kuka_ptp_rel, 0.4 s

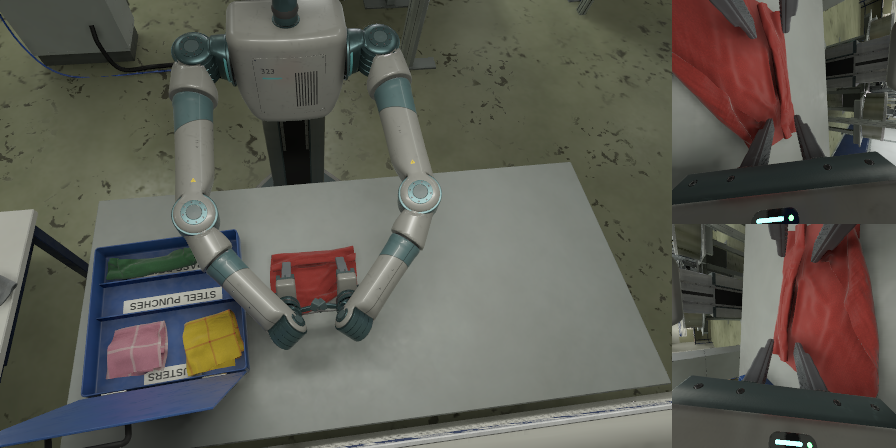R joints 79 6 -98 46 122 -114 -45, 562 -57 921, -77 0 -64, 64 0 -77, 38. L joints 80 11 -101 51 123 -112 -47, 561 97 921, -77 0 -64, -64 0 77, 38. Torso joints 748. Base. Camera 980 -5 2045, -45 8 -89, 11 99 4

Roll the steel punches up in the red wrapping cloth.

R: PTP_REL {A1 3.87, A2 6.91, A3 1.12, A4 16.63, A5 -2.74, A6 8.38, A7 7.56}
L: PTP_REL {A1 3.16, A2 4.21, A3 0.92, A4 11.71, A5 -2.23, A6 6.62, A7 5.96}
